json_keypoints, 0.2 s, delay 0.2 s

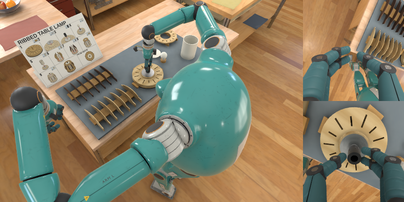R 384 -258 115, 1 0 -100, 36 -93 1, 29, tips 0 -23 146, 12 24 147, -12 22 147. L 428 335 296, 21 -19 -96, 10 -97 22, 12, tips 0 15 146, 12 -14 147, -12 -14 147. Base. Camera -58 484 953, 28 -51 -81, -86 -51 2
{"right": {"points": [382.5, -257.3, 234.6, 375.1, -234.9, 114.5, 392.5, -280.3, 114.8], "thumb": [0.0, -23.1, 145.6], "index": [11.5, 23.5, 147.0], "middle": [-11.5, 21.6, 146.5]}, "left": {"points": [402.2, 357.9, 411.3, 429.5, 318.9, 299.9, 426.2, 350.5, 292.8], "thumb": [0.0, 15.4, 145.5], "index": [11.5, -14.2, 146.6], "middle": [-11.5, -14.2, 146.6]}, "base": [0.0, 0.0, 0.000]}

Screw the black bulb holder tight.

{"right": {"points": [380.5, -260.0, 233.5, 357.7, -252.2, 113.3, 406.1, -264.4, 113.7], "thumb": [0.0, -23.4, 145.6], "index": [11.5, 24.0, 147.0], "middle": [-11.5, 22.0, 146.5]}, "left": {"points": [402.3, 358.0, 410.7, 429.6, 319.1, 299.3, 426.3, 350.3, 292.3], "thumb": [0.0, 15.2, 145.3], "index": [11.5, -14.1, 146.8], "middle": [-11.5, -14.1, 146.8]}}
